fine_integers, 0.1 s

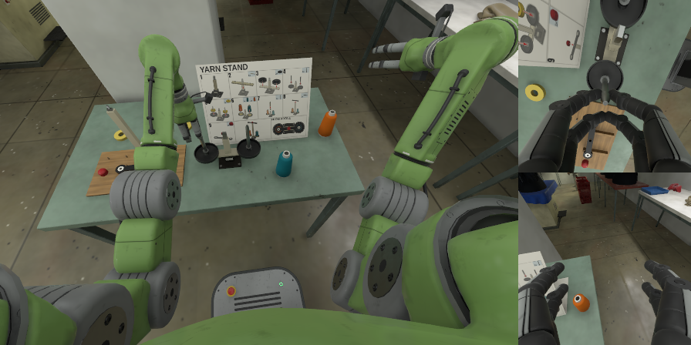R 622 -471 348, 83 -17 -53, -21 -98 -1, 116, tips 18 -66 147, 18 66 147, -18 66 146, -18 -66 147. L 580 149 164, 0 -1 -100, -98 -21 0, 6, tips 18 12 146, 18 -11 146, -18 -4 144, -18 7 144. Base. Camera 102 -9 655, 53 -6 -85, -12 -99 0
62188,-47097,34832,26509,-2840,14706,11601,1842,-6614,14659,1842,6587,14663,-1842,6579,14631,-1842,-6593,14677,57969,14904,16441,24375,-19657,162,636,1820,1160,14594,1842,-1076,14600,-1842,-381,14376,-1842,679,14396,0,0,0

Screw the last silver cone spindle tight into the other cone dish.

62155,-47129,34778,26519,-2849,14702,11652,1842,-6608,14662,1842,6614,14657,-1842,6518,14661,-1842,-6545,14656,58885,14806,16320,18444,-25295,158,0,1810,-335,13893,1842,1125,13498,-1842,1216,13480,-1842,-919,13594,-2,-23,-4
